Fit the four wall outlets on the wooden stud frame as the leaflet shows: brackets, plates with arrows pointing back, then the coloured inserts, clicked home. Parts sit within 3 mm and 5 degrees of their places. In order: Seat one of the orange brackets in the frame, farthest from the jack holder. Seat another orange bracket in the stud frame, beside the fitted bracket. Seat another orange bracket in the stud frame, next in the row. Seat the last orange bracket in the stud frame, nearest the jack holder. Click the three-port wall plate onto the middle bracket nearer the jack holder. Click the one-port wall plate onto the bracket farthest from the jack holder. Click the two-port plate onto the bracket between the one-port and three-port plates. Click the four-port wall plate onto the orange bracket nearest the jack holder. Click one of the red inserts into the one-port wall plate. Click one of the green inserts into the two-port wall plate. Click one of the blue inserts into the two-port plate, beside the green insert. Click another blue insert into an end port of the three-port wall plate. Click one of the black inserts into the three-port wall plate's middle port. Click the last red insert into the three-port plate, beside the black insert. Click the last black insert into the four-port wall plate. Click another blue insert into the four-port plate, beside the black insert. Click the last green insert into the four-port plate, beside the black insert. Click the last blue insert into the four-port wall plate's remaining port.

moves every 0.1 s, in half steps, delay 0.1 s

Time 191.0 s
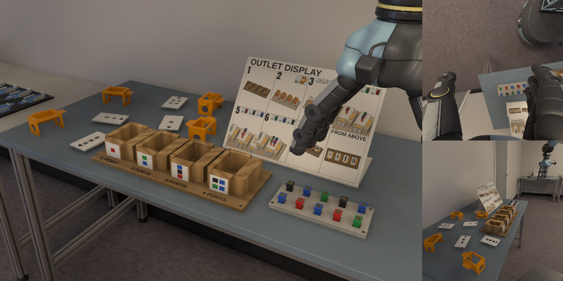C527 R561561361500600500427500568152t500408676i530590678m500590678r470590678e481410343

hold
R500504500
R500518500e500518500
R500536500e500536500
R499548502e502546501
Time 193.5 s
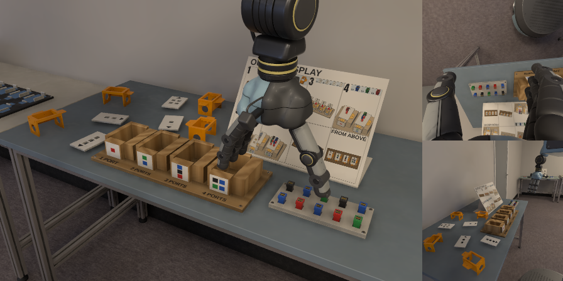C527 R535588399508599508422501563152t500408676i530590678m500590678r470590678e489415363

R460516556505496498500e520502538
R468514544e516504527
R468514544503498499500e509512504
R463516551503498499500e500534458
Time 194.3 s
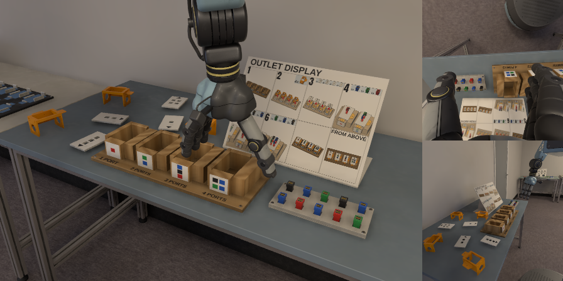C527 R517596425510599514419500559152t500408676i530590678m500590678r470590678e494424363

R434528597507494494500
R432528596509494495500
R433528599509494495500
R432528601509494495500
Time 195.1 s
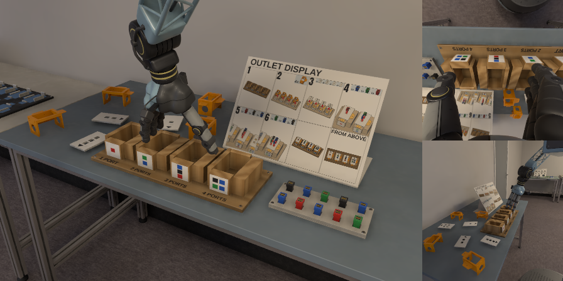C527 R489608467515596524415500553152t500408676i530590678m500590678r470590678e503469361

R453518566506496496500e508584526
R469512543505498498500e490580502
R483506521e486556487
Re491526491
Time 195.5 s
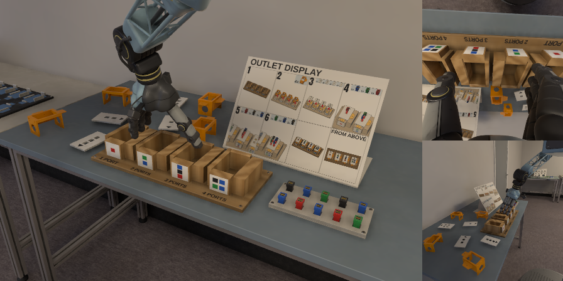C527 R480612480516595528414500551152t500408676i530590678m500590678r470590678e505488367

hold
R500502500
hold
hold
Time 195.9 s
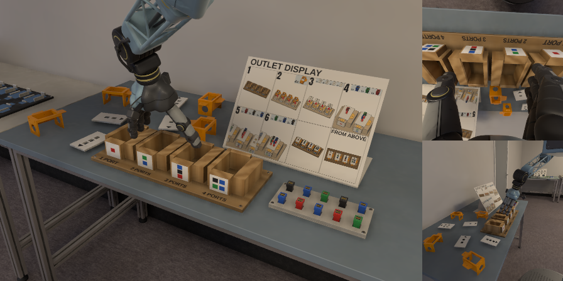C527 R480612480516595528414500551152t500408676i530590678m500590678r470590678e504491366

R497500501500498500500
R487500509500488500500t500504500i500496500m500496500r500496500e498510504
R471500519497476501500t500507500i500493500m500493500r500493500e511500523
R446500534495458502500t500509500i500491500m500491500r500491500e532480568
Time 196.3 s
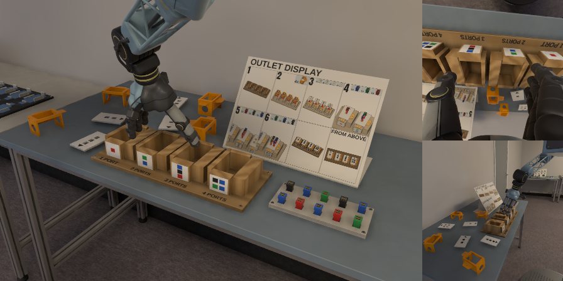C527 R478612482515595529411500545152t500410676i530587678m500587678r470587678e504492366

R426502549493440501500t500510500i500490500m500490500r500490500e546466608
R413504558493430501500t500509499i500490499m500490499r500490499e538492607
R405504563492424503500t500508499i500490499m500490499r500490499e522532593
R400502565491420500500t500507500i500490500m500490500r500490500e512558590
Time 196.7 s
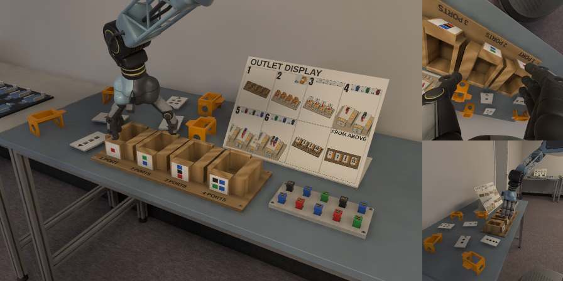C527 R461613492501596527400501501129t500422676i530574678m500574678r470574678e512488384

R399502567492418498500t500506500i500490500m500490500r500490500e503574597
R404504563492424498500t500507500i500489500m500489500r500489500e496580591
R417502553495436497500t500508500i500489500m500489500r500489500e496560593
R427502547495442497500t500509499i500489500m500489500r500489500e502520612
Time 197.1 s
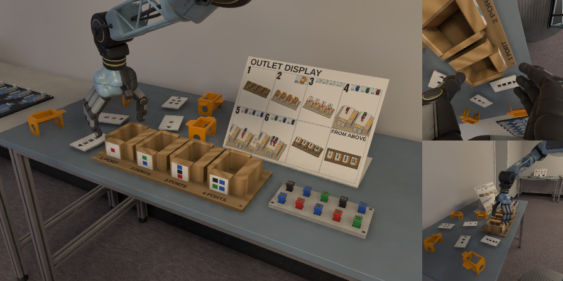C527 R440613506489598518416500446108t500430676i530561678m500561678r470561678e513503405

R429502546495444496500t500509499i500489500m500489500r500489500e502496631
R430502549495446496500t500509500i500495500m500495500r500495500e494500628
R429502546497446496500t500510500i500496500m500496500r500496500e483520609
R428502543498444495500t500511500e476520610
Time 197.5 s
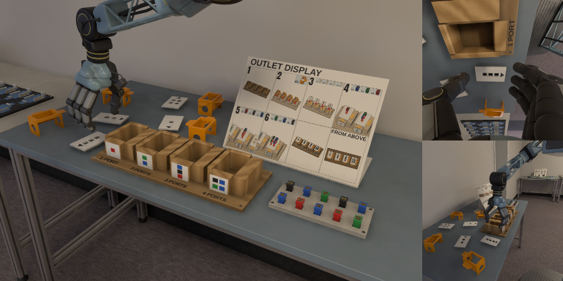C527 R424614516487599509445500416088t500439676i530551678m500551678r470551678e513505431

R427502545498444495500t500501500i500498500m500498500r500498500e470514619
R426502549498442495500t500510500i500493500m500493500r500493500e462528608
R426502549499442493500t500502500i500499500m500499500r500499500e457524608
R425502546501442494500t500504500i500499500m500499500r500499500e452516610
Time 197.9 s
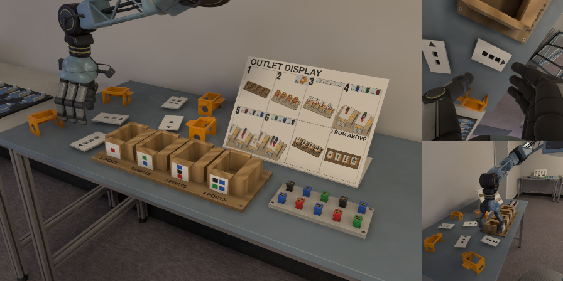C527 R408614526488599502486500401075t500448676i530546678m500546678r470546678e506510455

R424504548501442494500i500503500m500503500r500503500e446526598
R423504550503440495500e440520598
R421502549503440495500e436500607
R420500551505440494500e432514592
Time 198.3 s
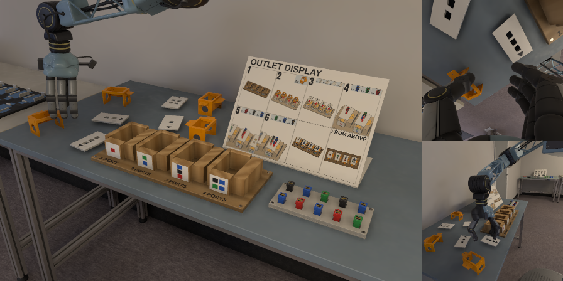C527 R392615536493600498531500405075t500449676i530548678m500548678r470548678e494514478

R416504551505438494500e427522583
R416504551504436495500e424502590
R428502543504444495500e434484582
R450500531505460498500
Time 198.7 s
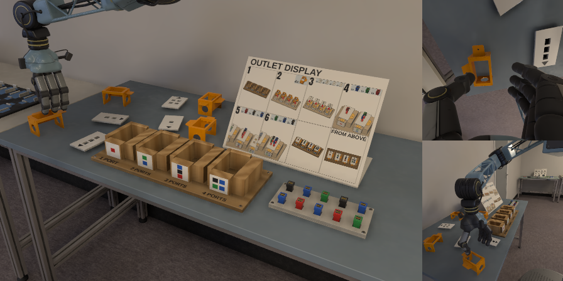C527 R374616547499600499571500429076t500449676i530548678m500548678r470548678e478516499

R473500516504478500500
hold
hold
R500500500
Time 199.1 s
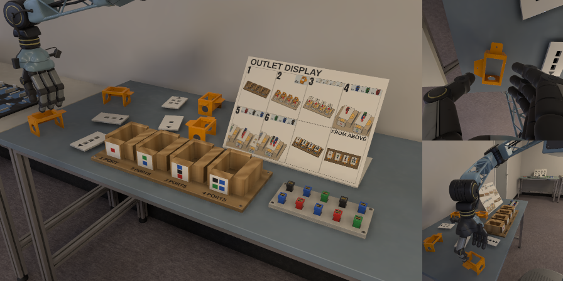C527 R369616550500600500580501440076t500449676i530548678m500548678r470548678e471513507

R500510500500506500500
R499524502500510500500
R497536501500510500500
R499540502500508500500
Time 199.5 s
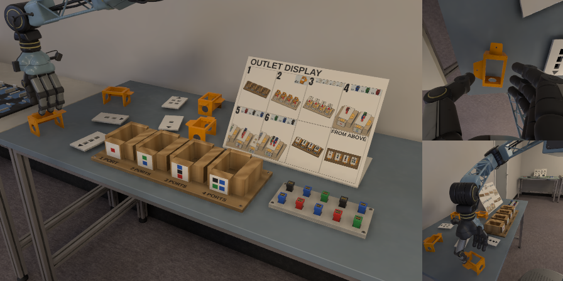C527 R369619551499600500577501437076t500449676i530548678m500548678r470548678e471515507

R498534499e493526492
R500522500
R502510501
hold
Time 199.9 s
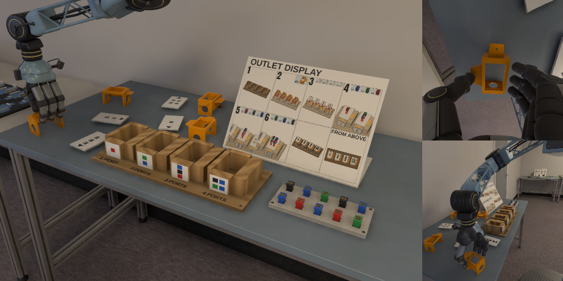C527 R369626551500600500576501435076t500449676i530548678m500548678r470548678e469520506

hold
R499500497
hold
hold
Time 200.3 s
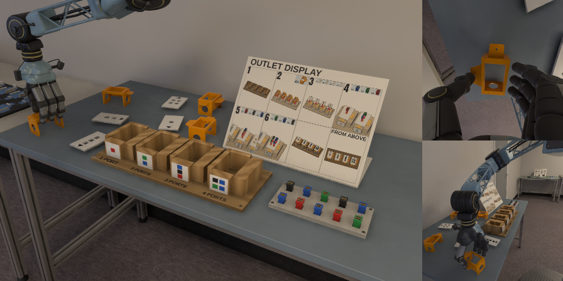C527 R368626551499600500576501435076t500449676i530548678m500548678r470548678e469520506

Rt500499500
hold
Rt500502500i500498500m500498500r500498500
Rt500505500i500495500m500495500r500495500
hold
Rt500505500i500495500m500495500r500495500
Rt500505500i500495500m500495500r500495500
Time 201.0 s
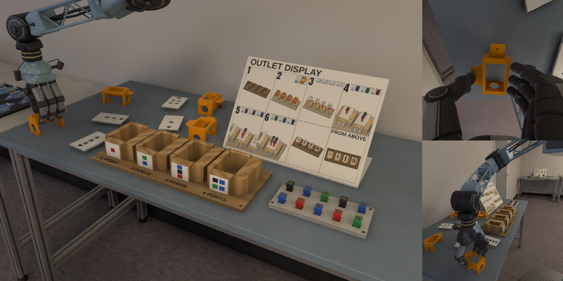C527 R368626551499600501576501435069t500452676i530545678m500545678r470545678e469520505

Rt500505500i500495500m500495500r500495500
Rt500501500i500495500m500495500r500495500
Rt500505499i500498500m500498500r500498500
Rt500512498i500497499m500497499r500497499
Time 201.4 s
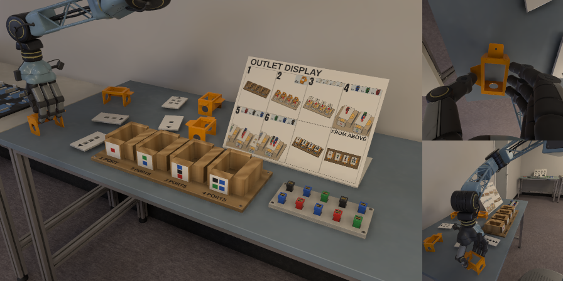C527 R368626551499600500576501435064t500454676i530541678m500541678r470541678e469520505

Rt500517497i500495499m500495499r500495499
Rt500516497i500494499m500494499r500494499
R502494501i500493499m500493499r500493499
R505488498500496500500
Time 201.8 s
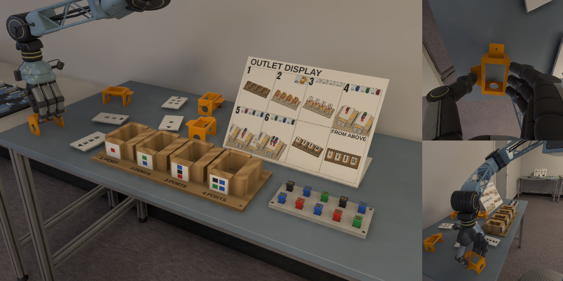C527 R368626551499600500576501435063t500455676i530541678m500541678r470541678e469520506

R515480492500482500500
R529474485500466500500
R550472479500442500500e543440489
R565474471499424502500e550428484
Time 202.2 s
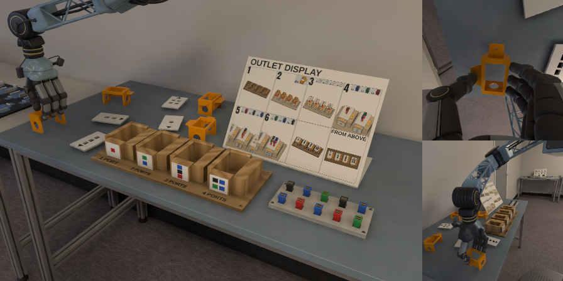C527 R372622549500600501584501445063t500455676i530541678m500541678r470541678e473514505

R571476467499418502500e551418482
R569478467500418500500e546416482
R568480468498420499500e540420481
R567480470497420501500e536420480
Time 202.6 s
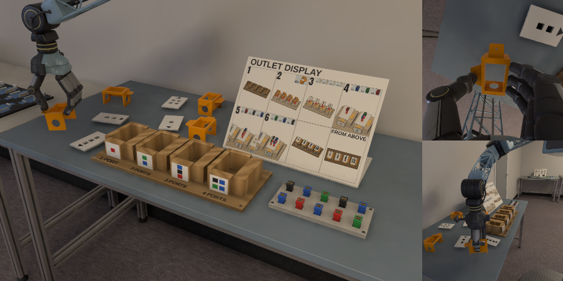C527 R386617542499600501600501502063t500455676i530541678m500541678r470541678e483498502

R567480470497420501500e532420480
R568480468498422499500e527420480
R566480469498422499500e523424480
R565480471500422500500
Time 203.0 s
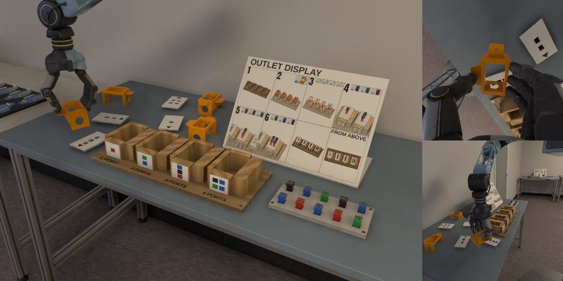C527 R401613536499600500581501558063t500455676i530541678m500541678r470541678e490481497

R565480471499424502500
R566480469497424501500e512420479
R566482469498424499500e507426481
R563484470498422499500e503426484
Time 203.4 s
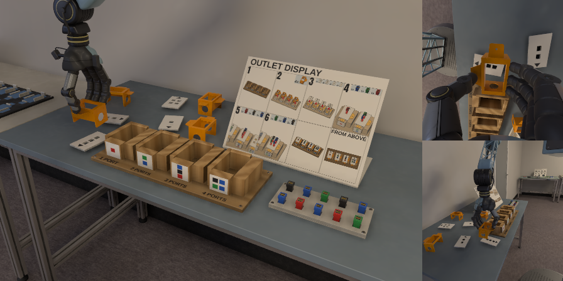C527 R415609529499600499536501593063t500455676i530541678m500541678r470541678e494463492

R563486470498422499500e501430483
R565488471500424500500e501436480
R566492469500424500500e497440483
R566496469498422499500e491440491
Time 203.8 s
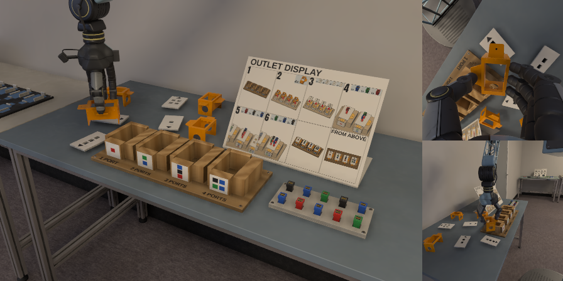C527 R429606523500600499478501598063t500455676i530541678m500541678r470541678e495449488

R563498470498422499500e487444496
R562500472498424499500e485450499
R557502474498434499500e481456507
R543502480498454499500e468460525
